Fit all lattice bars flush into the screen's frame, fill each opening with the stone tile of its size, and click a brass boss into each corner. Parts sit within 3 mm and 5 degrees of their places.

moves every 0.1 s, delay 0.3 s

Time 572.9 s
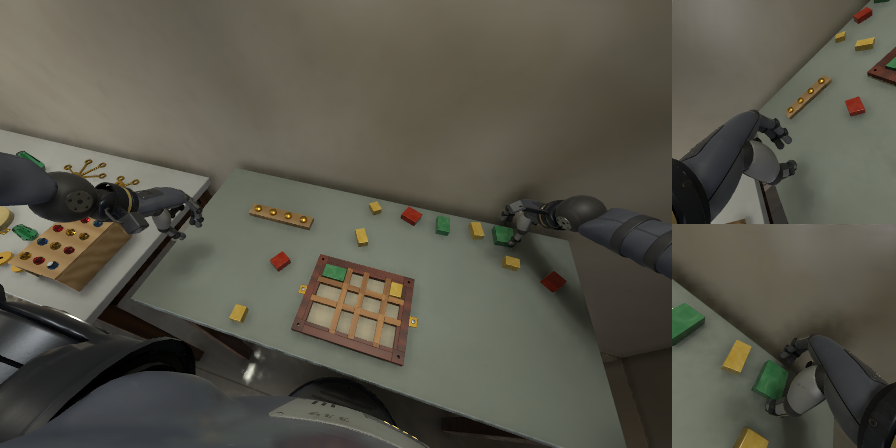C553 R621648357501600500522500598069t515505624i523589626m506589625r490540566l478539560e626565261 L416619336500600500456500410025t515473625i524433625m506433625r490460566l479461560e387502279

R500516500
R501511500
hold
hold
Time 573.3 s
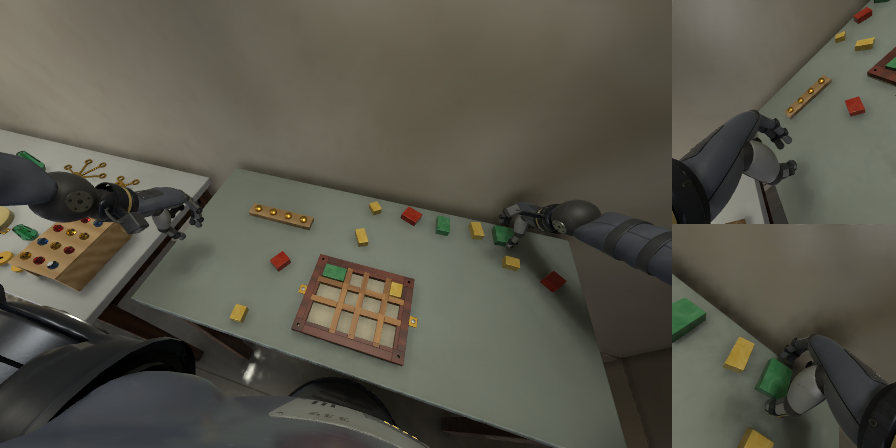C553 R620653357500600500522500598069t515505624i523589626m506589625r490540566l478539560e625568262 L416619336500600500456500410025t515473625i524433625m506433625r490460566l479461560e387502279

R499500500
hold
Rt500504500i500497500m500496500
Rt500505500i500496500m500495500
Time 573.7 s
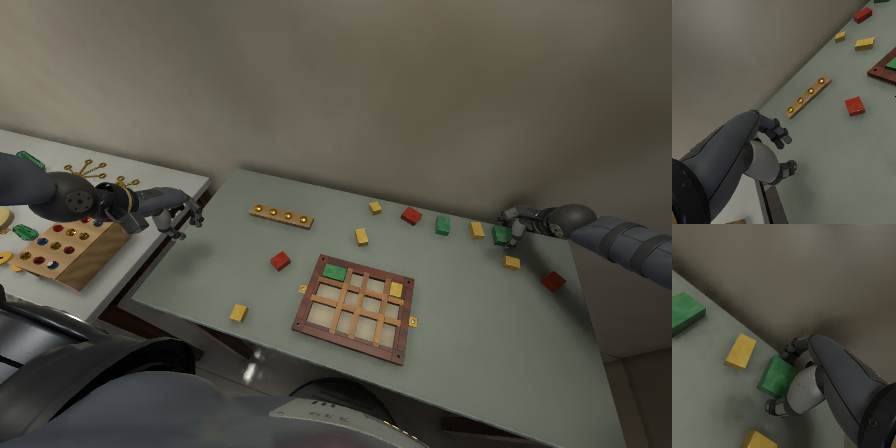C553 R621654357500600500522500598069t515505624i523589626m506589625r490540566l478539560e624568263 L416619336500600500456500410025t515473625i524433625m506433625r490460566l479461560e387502279

Rm500495500
Rt500504500i500496500m500495500
Rt500504500i500496500m500495500
Rt500504500i500496500m500495500
Rt500504500i500495500m500501500
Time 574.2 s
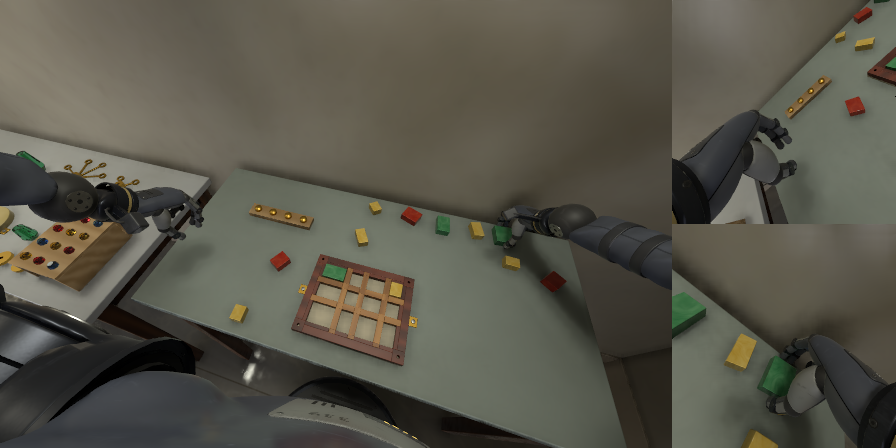C553 R621654357500600500522500598060t515509624i523585626m506584625r490540566l478539560e624568263 L416619336500600500456500410025t515473625i524433625m506433625r490460566l479461560e387502279

Rt500499500i501495500m500501500
Ri501500500m500499500
Rt501517498i499493499m500491498r500500499l501501499
Rt503535493i498485498m500483496r500500497l501501497
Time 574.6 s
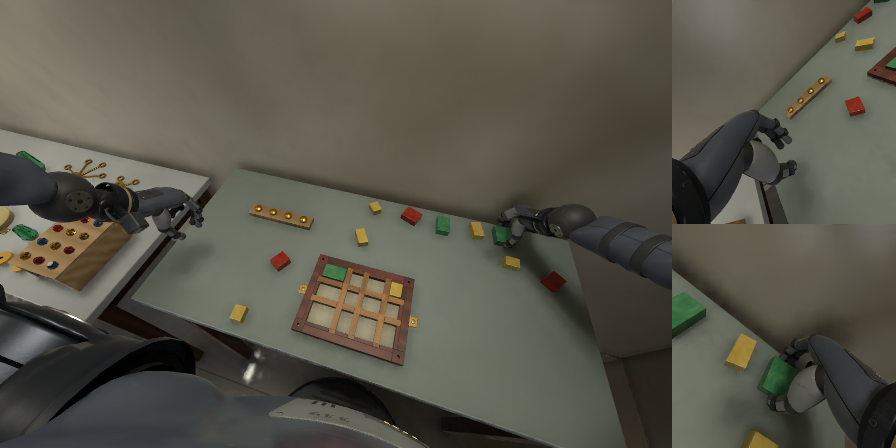C553 R621654357500600500522500598055t515511625i523581626m506582625r490540566l478539560e624568263 L416619336500600500456500410025t515473625i524433625m506433625r490460566l479461560e387502279

Rt504546485i498478495m499478493
Rr500500497l501500497
Rt504545485i498475495m499476493r500500497l501500498
Rl501500498
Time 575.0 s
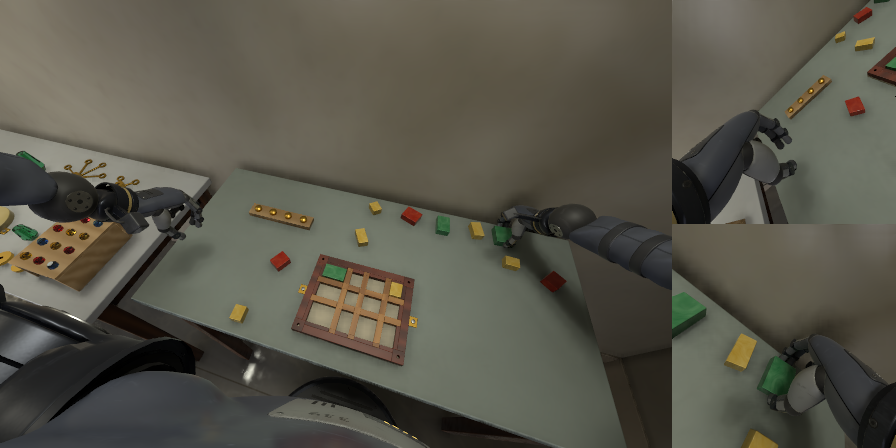C553 R621654357500600500522500598051t516514624i523580625m506580625r490540564l479540558e624568263 L416619336500600500456500410025t515473625i524433625m506433625r490460566l479461560e387502279

Rr500500497l500500498
hold
Rt503545484r500501497l500500498
hold
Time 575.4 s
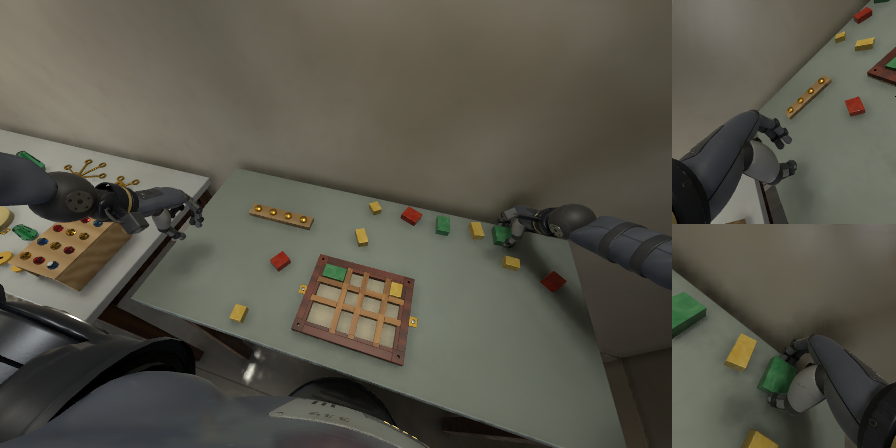C553 R621654357500600500522500598050t516514625i523579626m506579625r490540561l479540555e624568263 L416619336500600500456500410025t515473625i524433625m506433625r490460566l479461560e387502279

hold
Rr500501498l500501499
hold
R500499500
R500493500r500501499l500501499
R499485499500499500500
R495475497500496500500
R487470494500492500500e508481492
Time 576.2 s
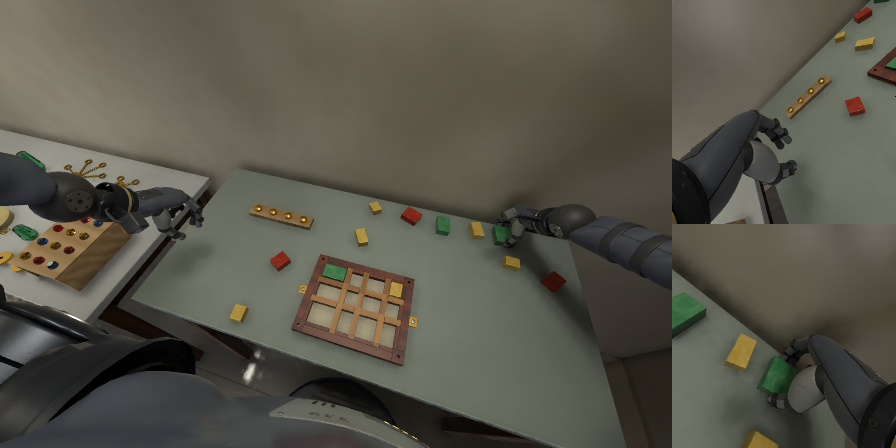C553 R621654357500600500522500598050t516514624i523579626m506579625r490541557l478541552e624568263 L416619336500600500456500410025t515473625i524433625m506433625r490460566l479461560e387502279

R471473488500488500500
R458481481500485500500
R450490477500483500500
R446495477500483500500
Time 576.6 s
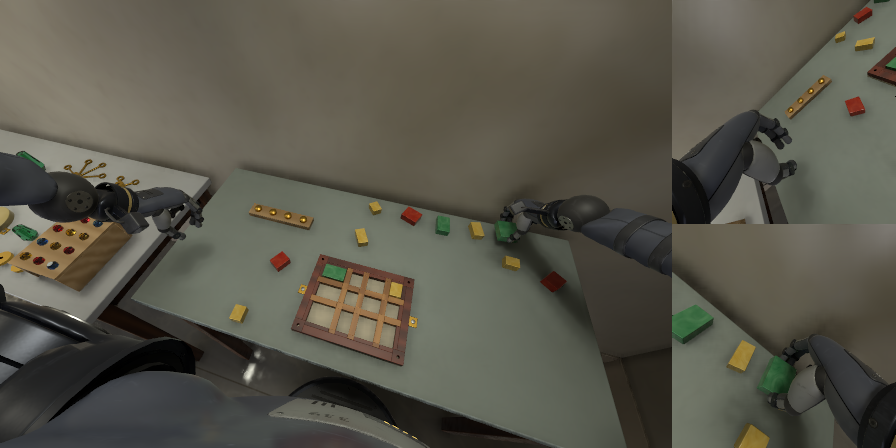C553 R616644355500600500514500599050t516514624i523579626m506579625r490542556l478541551e628561258 L416619336500600500456500410025t515473625i524433625m506433625r490460566l479461560e387502279

R445499477499483500500
R445500476499483501500
R445500476500482501500
R445499476500482501500
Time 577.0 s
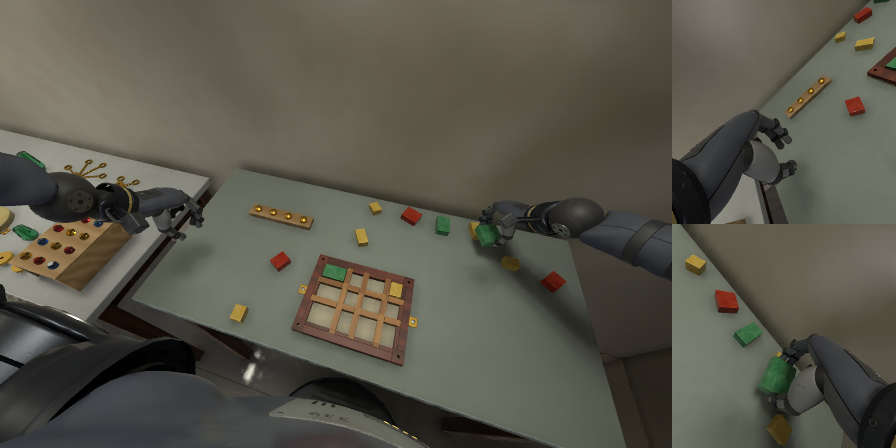C553 R594640346500600500489500599050t516514624i523579626m506579625r490542556l478541551e630560255 L416619336500600500456500410025t515473625i524433625m506433625r490460566l479461560e387502279

R445499476500483500500e495499511
R446500476500483500500
R446499477500483500500
R446500477499483501500
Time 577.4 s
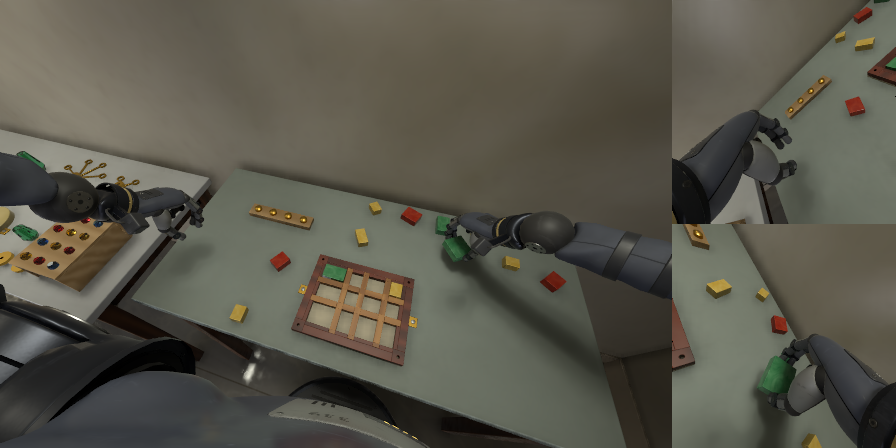C553 R571640335500600500463500593050t516514624i523579626m506579625r490542556l478541551e628561257 L416619336500600500456500410025t515473625i524433625m506433625r490460566l479461560e387502279

R445500477499483501500
R445500476500482500500
R445499476500482500500
R446499476500483500500
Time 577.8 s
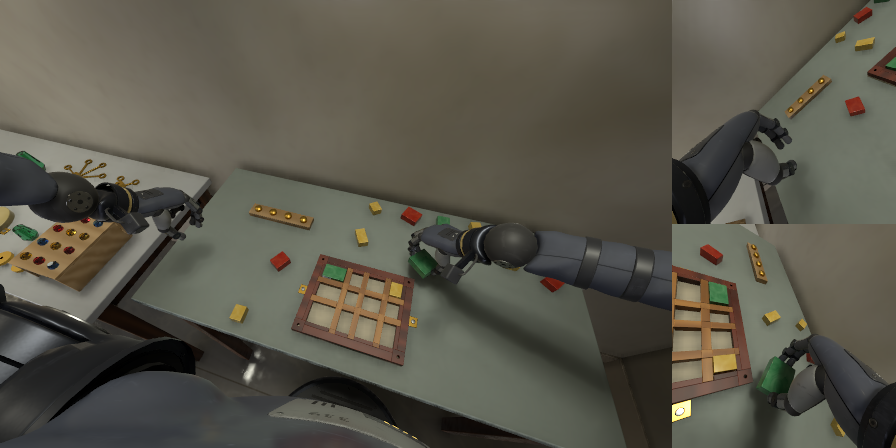C553 R547640325500600500441500581050t515514624i523579626m505579625r490542556l478541551e624563265 L416619336500600500456500410025t515473625i524433625m506433625r490460566l479461560e387502279

R446499476500483501500
R446499477500483501500
R447500477500483500500
R449501477500484500500e462504529
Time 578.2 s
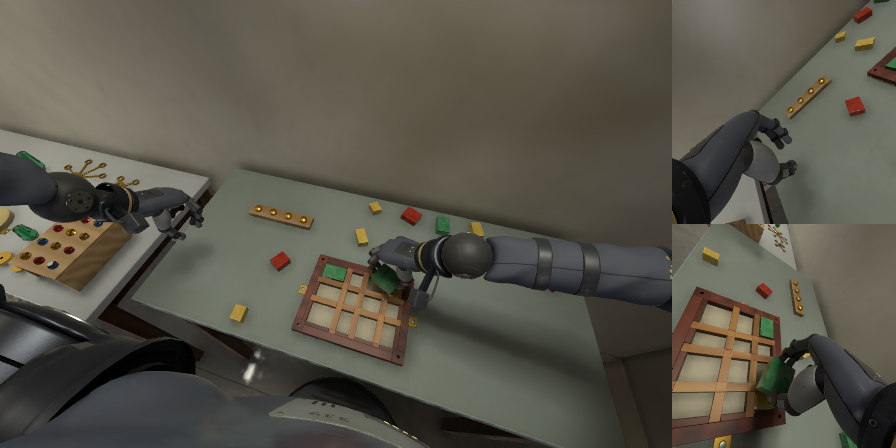C553 R523640314500600500422500562050t515514624i523579626m505579625r490542556l478541551e614566277 L416619336500600500456500410025t515473625i524433625m506433625r490460566l479461560e387502279

R454504480500486500500e464504525
R461507483500488501500
R473512488500490501500
R485515493500493500500
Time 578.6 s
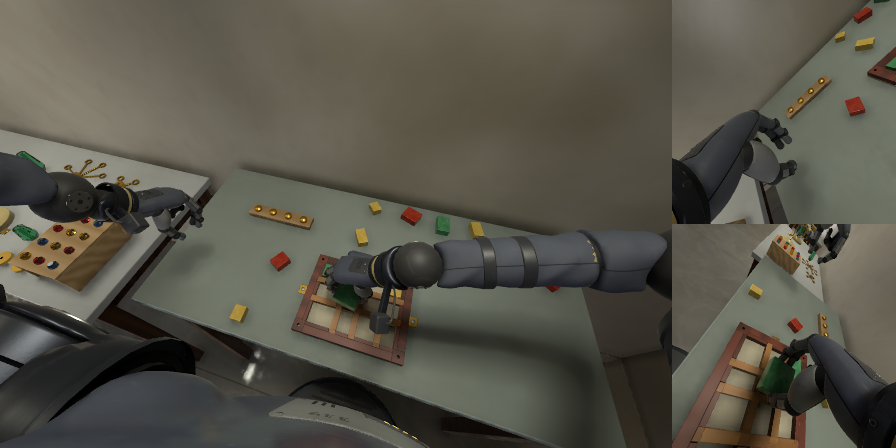C553 R501640304500600500409500541050t515514624i523579626m505579625r490542556l478541551e598568290 L416619336500600500456500410025t515473625i524433625m506433625r490460566l479461560e387502279

R494511497500497500500
hold
hold
hold
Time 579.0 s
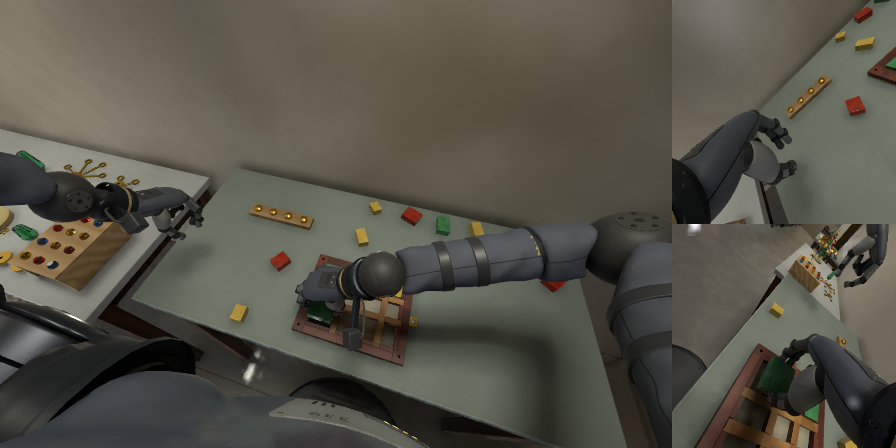C553 R491646300500600500404500529050t515514624i523579626m505579625r490542556l478541551e590572293 L416619336500600500456500410025t515473625i524433625m506433625r490460566l479461560e387502279

hold
R501503499497499499500
R501505499495498498500t502545484i498475494r499501500
R501505500
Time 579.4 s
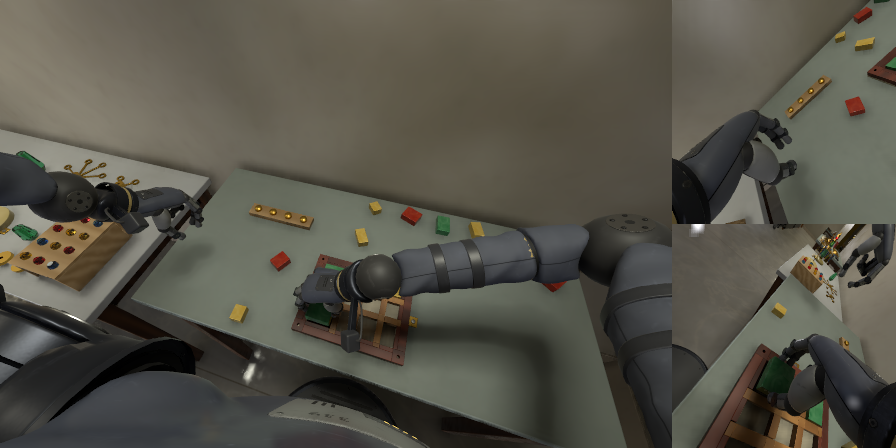C553 R490646300500600500404500529050t515514624i523579626m505579625r490542556l478541551e590572293 L416619336500600500456500410025t515473625i524433625m506433625r490460566l479461560e387502279

R500504501
R499503502
R498501504
R499501503
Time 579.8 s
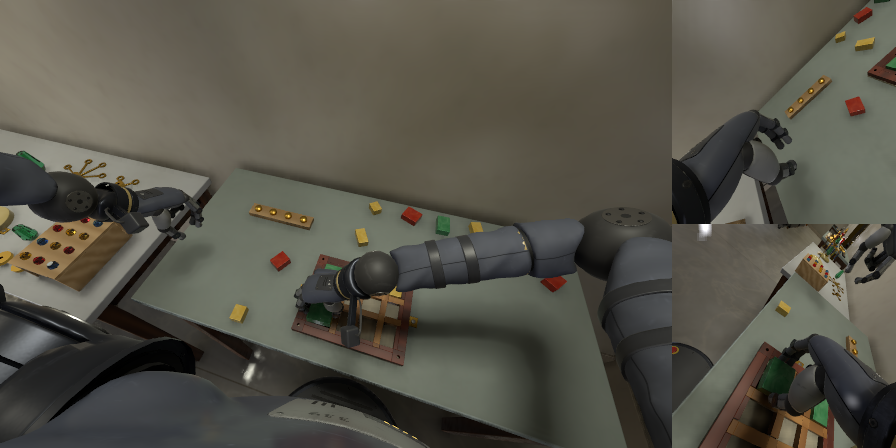C553 R491648300502600495404503527050t513514624i523579625m505579625r490543556l478541551e588571294 L416619336500600500456500410025t515473625i524433625m506433625r490460566l479461560e387502279

R500503501502500501500
R501504499505500503500
R502504498507500503500
R502502498505500502500
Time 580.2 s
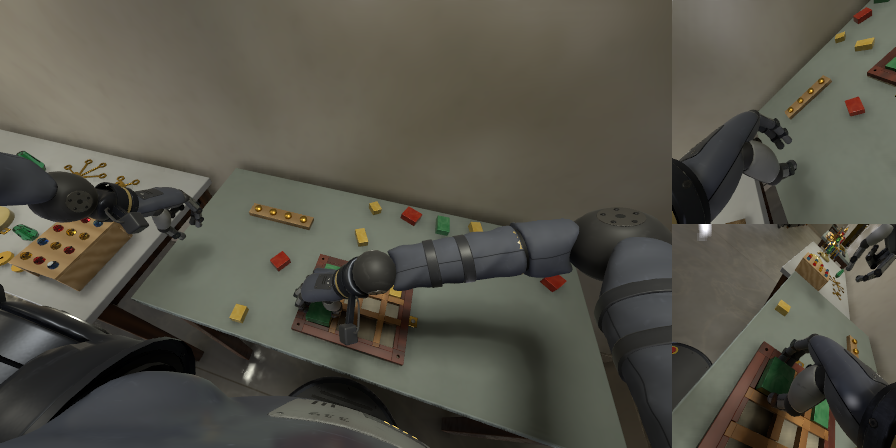C553 R490649300501600496404502527050t515514624i523579625m505579625r489543556l478541551e588572294 L416619336500600500456500410025t515473625i524433625m506433625r490460566l479461560e387502279

R501501499
hold
hold
Rt502536490i498482496m501482495
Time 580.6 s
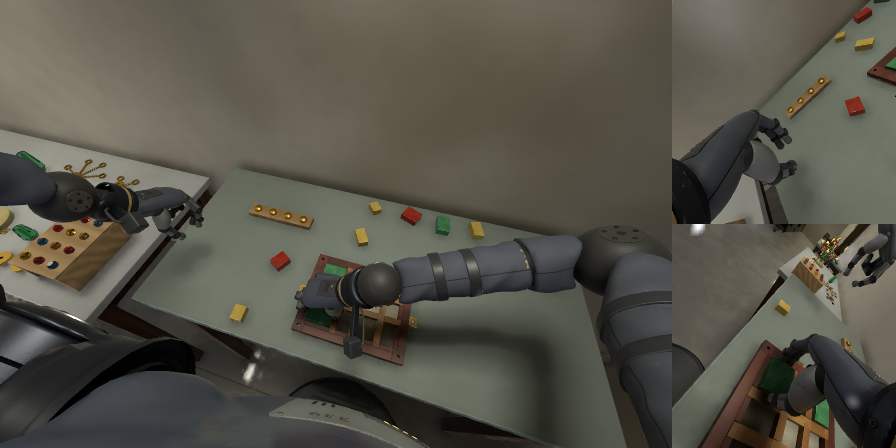C553 R490650300498600503404498527050t515514624i523579625m505579625r489543556l478541551e590576292 L416619336500600500456500410025t515473625i524433625m506433625r490460566l479461560e387502279

Rt500513499i499494500m500494499
Rt500499500i500501500m500501500
R500500500t500498500i500502500m499502500
Rt500497500i500503500m500503500
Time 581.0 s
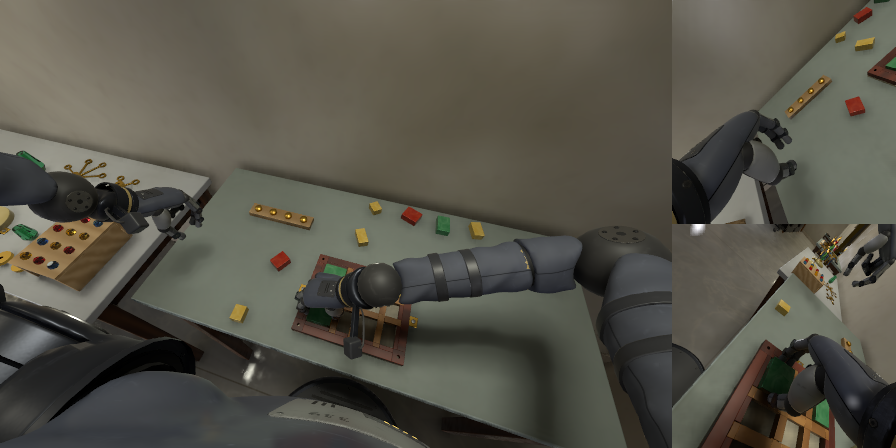C553 R490651300498600503404498527051t515513624i523579625m506579625r489543556l478541551e590576291 L416619336500600500456500410025t515473625i524433625m506433625r490460566l479461560e387502279

Rt500497500i500504500m500504500
Rt500494500i500505500m500505500r500498503l500500503
Rt500497500i500502500m500502500r501497504l500499503
Rt500500499m501500500r500500505l501498506
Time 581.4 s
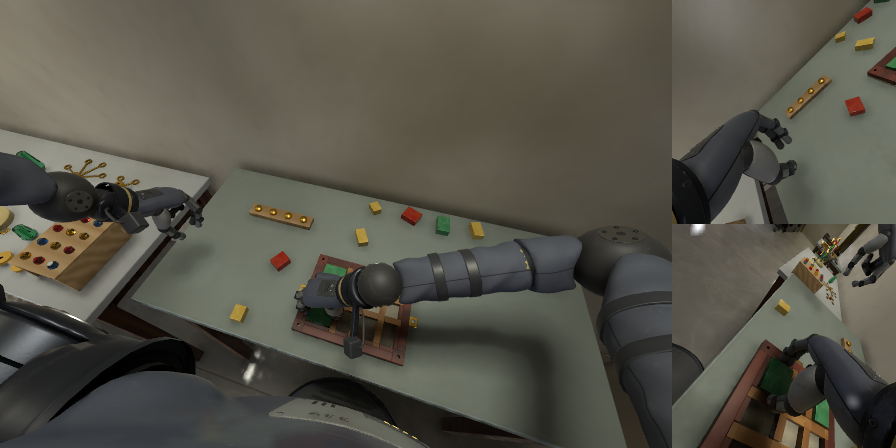C553 R490651300498600503404498527058t515510625i523583626m506583625r489543556l478541551e590576291 L416619336500600500456500410025t515473625i524433625m506433625r490460566l479461560e387502279

Rt500502500r500500503l501499503
Rt500502500r500500502l500500503
Rr500500502l500500502
R500498500r500500502
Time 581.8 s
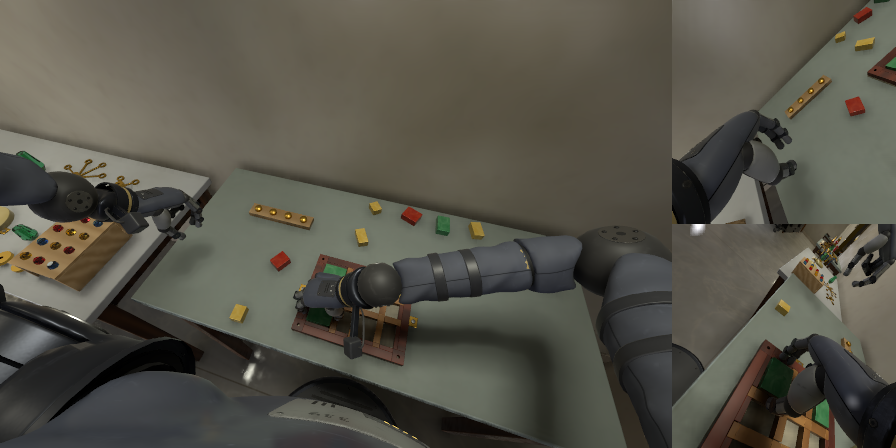C553 R490651300498600503404498527062t515508624i523585626m506585625r490541561l478540556e590576291 L416619336500600500456500410025t515473625i524433625m506433625r490460566l479461560e387502279

R500492500499500499500r500500502
R499486501497500499500r500500502l501500501
R494481508498503499500r500500502
R487479517499507499500
R476485530500513500500r500499501l500499501
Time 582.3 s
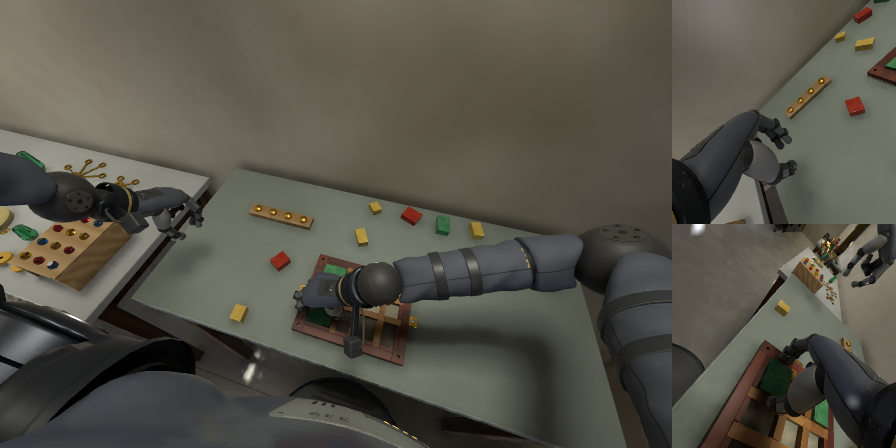C553 R490648300499600502404499527061t515509624i523585626m507584625r490541564l478540558e590573293 L416619336500600500456500410025t515473625i524433625m506433625r490460566l479461560e387502279

R466493542500518500500
R461499548500521500500
R460501549500521500500e454519506
R464503544501519500500e457531498
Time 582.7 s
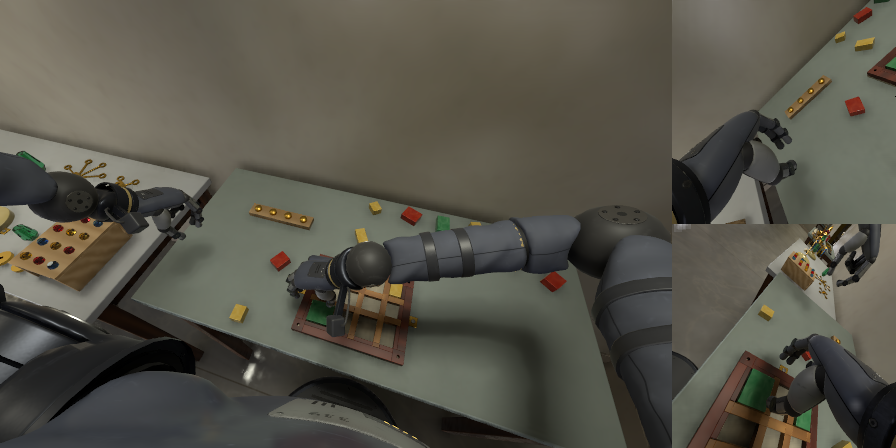C553 R483641310500600500409500541061t515509624i523585626m507584625r490540566l479539559e580572297 L416619336500600500456500410025t515473625i524433625m506433625r490460566l479461560e387502279

R470506537501517500500e461539491
R479513527501513500500e468535488
R487517518501509500500e478523490
R494512509501505500500
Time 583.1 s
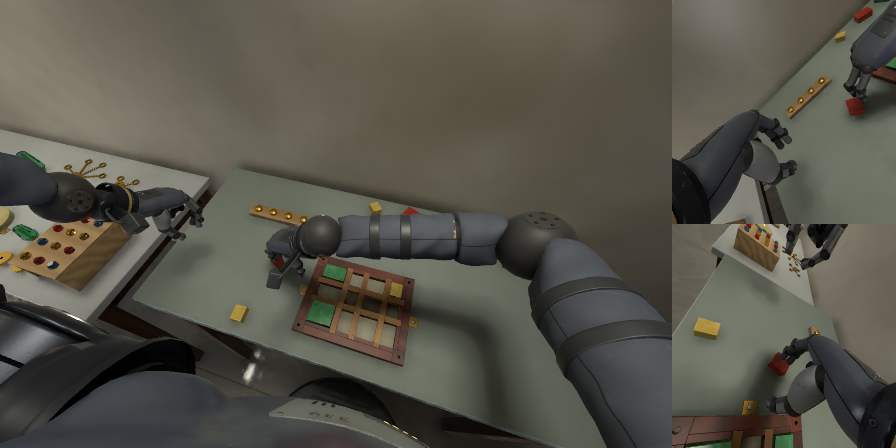C553 R467642329500600499424500565061t515509624i523585626m507584625r490540566l478539560e562584297 L416619336500600500456500410025t515473625i524433625m506433625r490460566l479461560e387502279

hold
R500501500
hold
R501501500t500504500i500496500m500496500
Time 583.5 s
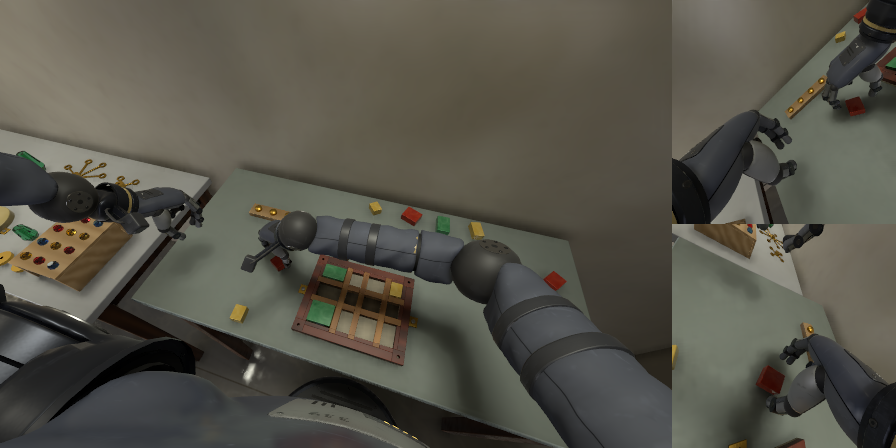C553 R462647336500600499432501574061t515509624i523585626m507584625r490540566l478539560e555589294 L416619336500600500456500410025t515473625i524433625m506433625r490460566l479461560e387502279

R500508500t500505500m500495500
R500516499501499501500t500505500i500496500m500495500
R500516499t500504500i500495500m500495500
R501511499500499500500t500504500i500495500m500495500
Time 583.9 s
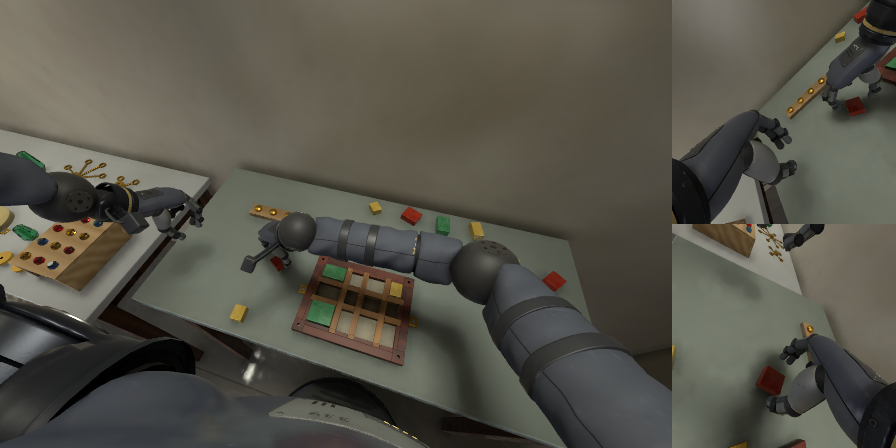C553 R461648336500600500432500574057t515510624i523583626m506582626r490540566l478539560e555590294 L416619336500600500456500410025t515473625i524433625m506433625r490460566l479461560e387502279

R500505500t500504500i500495500m500495500
Rt500504500i500495500m500495500
Rt500504500i500494500m500495500
Rt500504500i501494500m500495500
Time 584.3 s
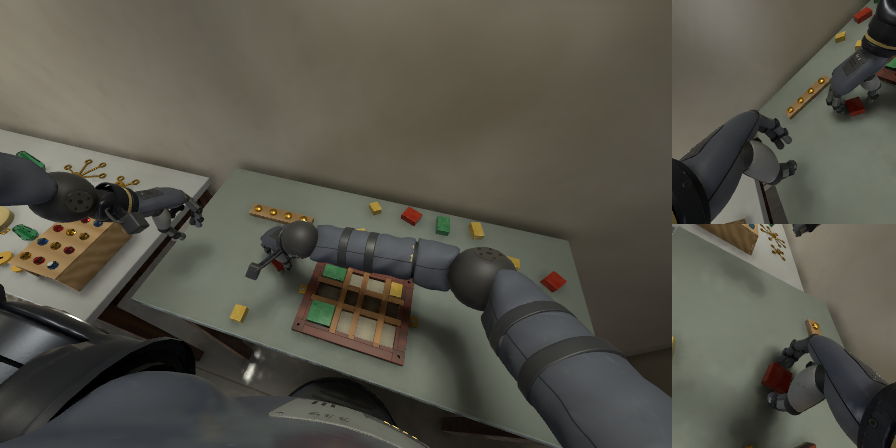C553 R462654336500600500431499573046t515516624i523577626m506576626r490540566l478539560e554592293 L416619336500600500456500410025t515473625i524433625m506433625r490460566l479461560e387502279

Rt500504500i501494500m500495500
Rt500504500i500494500m500494500
Rt499500500i500499500m500499500
Rt501511498i499495499m500495498r500500499l501501499
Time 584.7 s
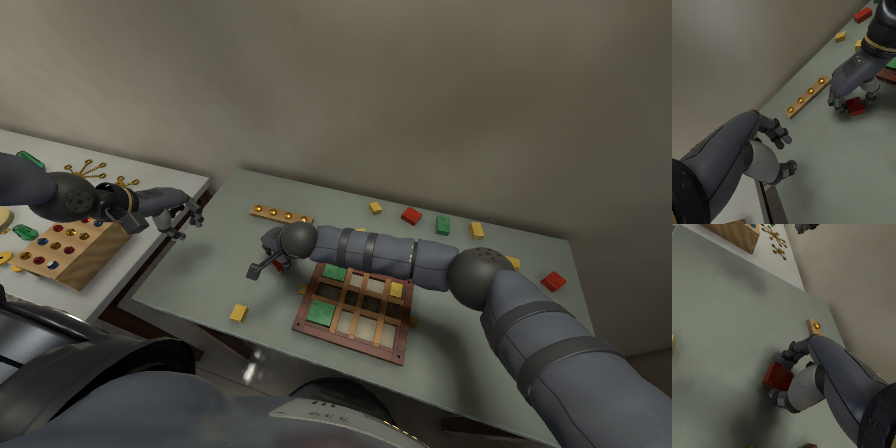C553 R461654336500600500431499573035t515520624i524570626m506570626r490540566l478539560e554592293 L416619336500600500456500410025t515473625i524433625m506433625r490460566l479461560e387502279

Rt502523494i499490497m499491496r500500497l501500497
Rt503530491i498486496m499487495
Rr500500497l501500497
R500498500t503529491i498484495m500485494r500500497l501500497
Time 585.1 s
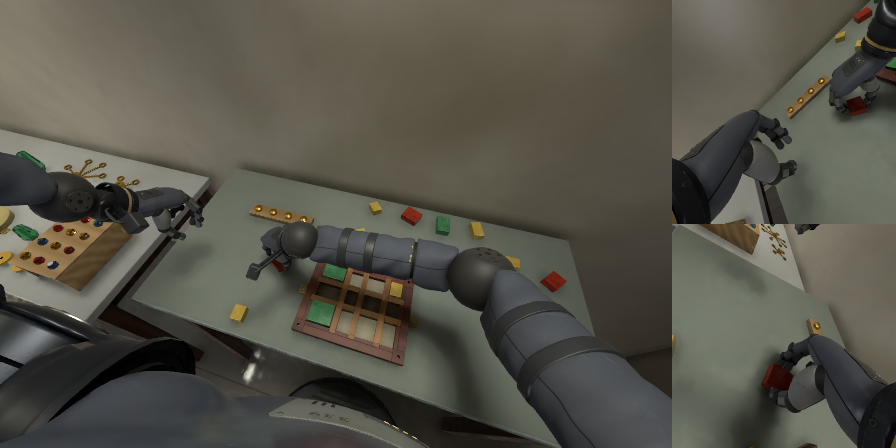C553 R461654336500600500431499573033t515520625i524568626m507568626r490540566l479539560e554592293 L416619336500600500456500410025t515473625i524433625m506433625r490460566l479461560e387502279

R500492500
R501485499500501500500r500500497l500500498
R507477498500506500500
R516472495500512500500r500501497l500501498
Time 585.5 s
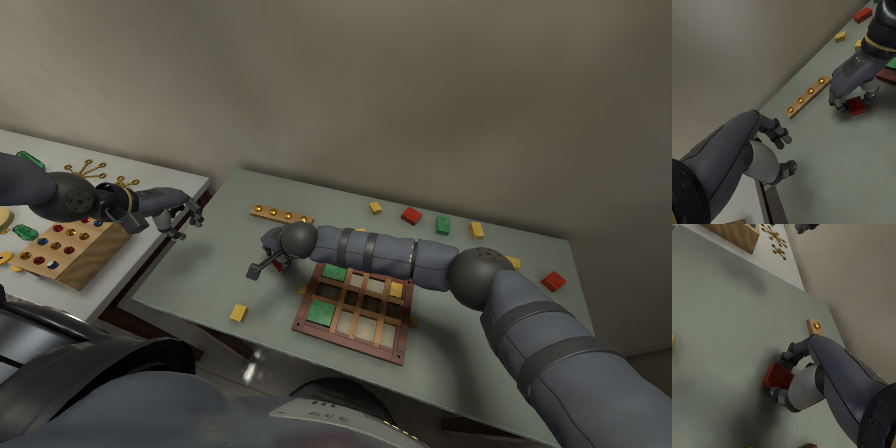C553 R461654336500600500431499573030t515523624i524568626m506568625r490540562l479539556e554592293 L416619336500600500456500410025t515473625i524433625m506433625r490460566l479461560e387502279

R531475491500518500500
R545483487500522500500e535506493
R554491485500524500500r500501499l500501499e539511488
R558497484499525500500e539511485
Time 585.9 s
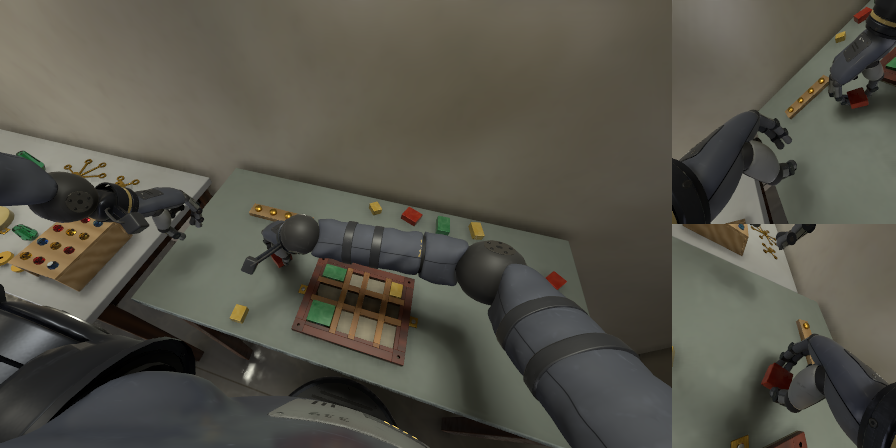C553 R466643334499600501441499581030t515522624i524567625m507567625r490540558l479540553e562589294 L416619336500600500456500410025t515473625i524433625m506433625r490460566l479461560e387502279

R558500483499525500500e538510483
R558501483499525499500r499501499l500501499e535509481
R557501483499525499500e534501485
R554502484499525500500e533487492
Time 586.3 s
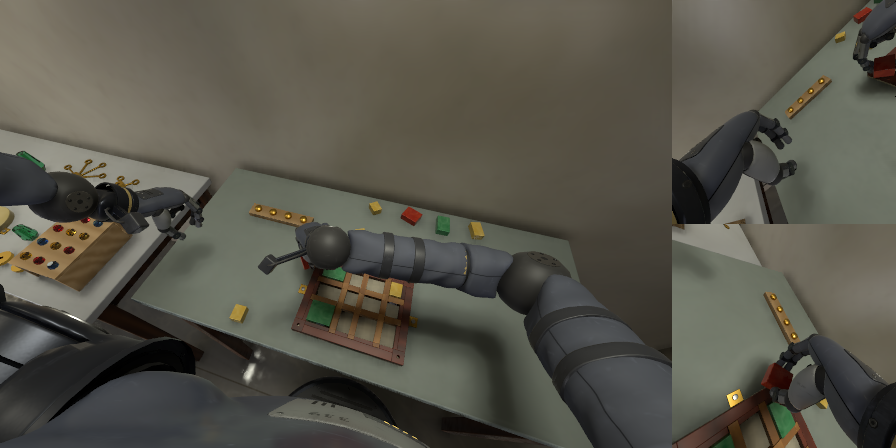C553 R489640328499600501473499596030t515522624i524567625m507567625r490541557l479541552e579594288 L416619336500600500456500410025t515473625i524433625m506433625r490460566l479461560e387502279

R549505486500522500500e529479497
R542508488499519499500e524479498
R530513491499514499500e514486499
R518516495499510499500e506492500
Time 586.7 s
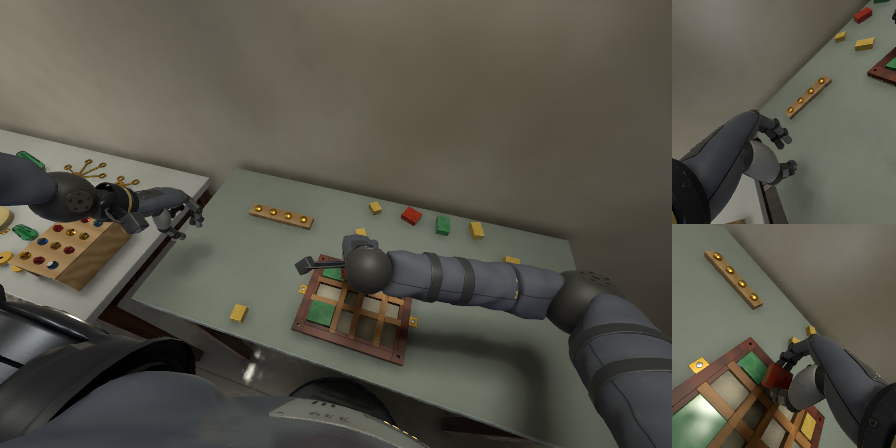C553 R513640321498600501510499600030t515522624i524567625m507567625r490542556l478542551e593590284 L416619336500600500456500410025t515473625i524433625m506433625r490460566l479461560e387502279

R509511497e501496501
R503504499
hold
hold
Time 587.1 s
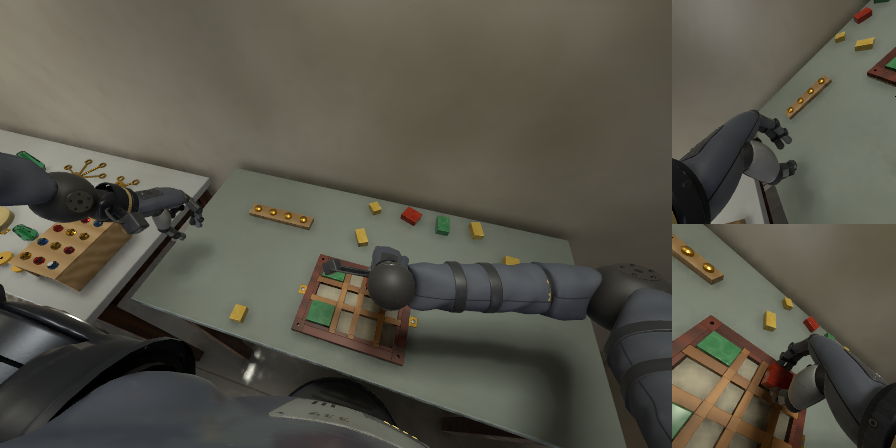C553 R524646318499600501529500596030t515522624i524567625m507567625r490542556l478542551e597586283 L416619336500600500456500410025t515473625i524433625m506433625r490460566l479461560e387502279

R499500502497501505500
R499501503494501509500
R500503502
R500503501
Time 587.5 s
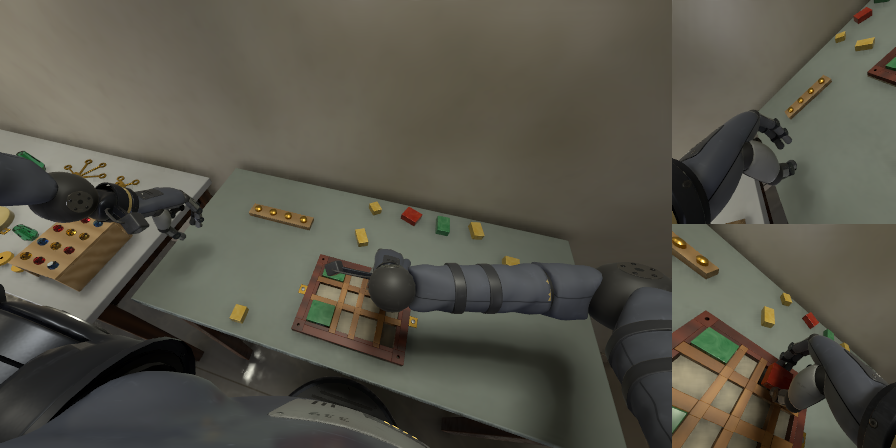C553 R525646318499600500529501596030t515522624i524567625m507567625r490542556l478542551e598586283 L416619336500600500456500410025t515473625i524433625m506433625r490460566l479461560e387502279

R499504500
R500504500
R502503500
R505501502
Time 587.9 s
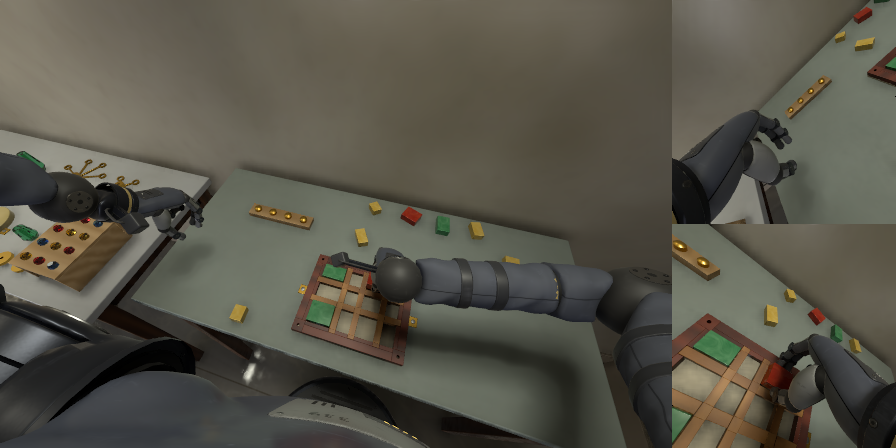C553 R524647319492600495529507595030t515522624i524567625m507567625r490542556l478542551e599586281 L416619336500600500456500410025t515473625i524433625m506433625r490460566l479461560e387502279

R504502501
R501503500501500498500
R497505498504500494500
R495506497506500491500e484501511
